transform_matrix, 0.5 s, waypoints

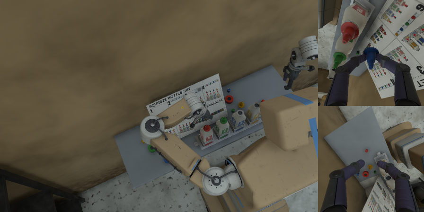R 333 -298 1061, 0 0 -100, -87 50 0, 27, tips 0 -22 146, 0 22 147. L 381 127 1006, 20 -28 -94, 82 57 0, 18, tips 0 18 146, 0 -16 147. Base. Camera -113 416 2286, 45 -7 -89, -40 -91 -13
right matrix: -0.498 -0.867 0.003 0.333 -0.867 0.498 -0.002 -0.298 0.000 -0.003 -1.000 1.061; gripper: 0.027; thumb: 0.000 -0.022 0.146; index: 0.000 0.022 0.147
left matrix: -0.531 0.825 0.195 0.381 0.776 0.566 -0.280 0.127 -0.342 0.003 -0.940 1.006; gripper: 0.018; thumb: 0.000 0.018 0.146; index: 0.000 -0.016 0.147
base: 0.000 0.000 0.000

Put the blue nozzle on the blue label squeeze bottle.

right matrix: -0.498 -0.867 0.002 0.333 -0.867 0.498 -0.001 -0.298 -0.001 -0.002 -1.000 1.060
left matrix: -0.481 0.859 0.175 0.341 0.805 0.512 -0.301 -0.016 -0.348 -0.004 -0.937 1.021; gripper: 0.003; thumb: 0.000 0.014 0.144; index: 0.000 -0.010 0.145
